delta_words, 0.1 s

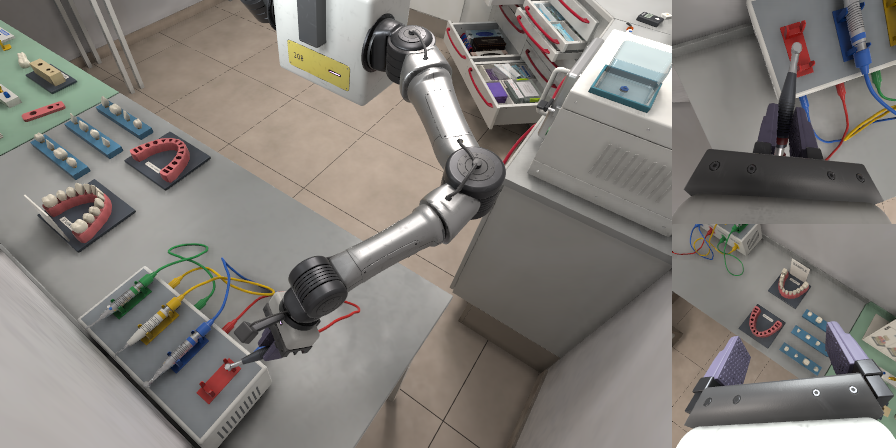R -593 394 1094, -8 67 -74, -98 -19 -6, 94. L -104 712 278, -48 85 -23, -43 1 91, 18. Base. Camera 1688, 1 79 62, 100 -1 0

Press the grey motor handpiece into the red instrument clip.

R right 0 L left 41 down 1 near 1 ccw 16 tipleft 1 close 18 B500500500
